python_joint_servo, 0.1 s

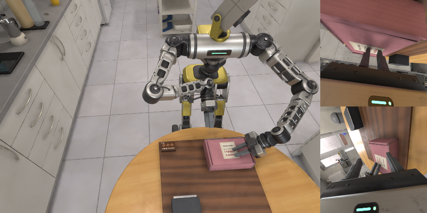R joints 80 24 -109 136 16 -102 21, 388 -53 914, 82 5 -57, -57 -3 -82, 70. L joints 63 41 -79 83 111 -51 -63, 497 74 840, 6 -73 -69, 100 6 2, 20. Torso joints 389. Base. Camera 901 -267 1702, -63 -3 -78, -1 100 -3
right.servo_j([1.393, 0.420, -1.906, 2.373, 0.272, -1.786, 0.361])
right.gripper.move(0.070)
left.servo_j([1.095, 0.708, -1.379, 1.449, 1.934, -0.886, -1.099])
left.gripper.move(0.020)
torso.move(0.389)
base.move(0.000, 0.000, 0.000)

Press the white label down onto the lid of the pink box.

right.servo_j([1.393, 0.421, -1.907, 2.374, 0.271, -1.786, 0.361])
left.servo_j([1.111, 0.727, -1.380, 1.474, 1.927, -0.906, -1.069])
